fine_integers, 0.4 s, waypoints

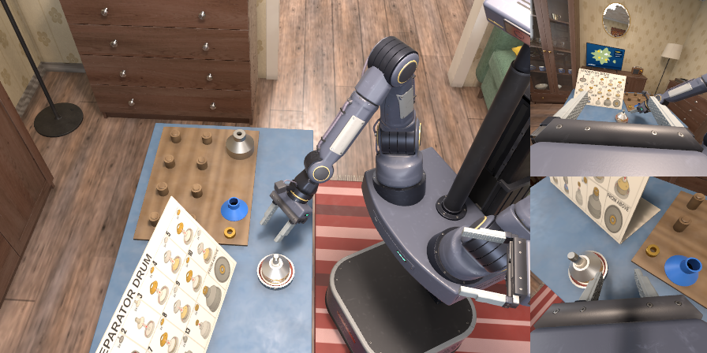R 509 -112 81, 64 11 -76, 19 -98 2, 56. L 300 288 412, 77 -64 -7, -63 -77 8, 110. Base. Camera 816 534 1213, -25 -57 -78, -91 41 0
50920,-11249,8116,-28874,-2934,-10634,5631,29967,28823,41197,18890,-5956,17109,11000,0,0,0

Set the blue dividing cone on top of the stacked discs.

53980,-25970,7610,-28604,1715,-14156,5552,29992,28754,41209,18898,-5958,17118,11000,1,-1,0
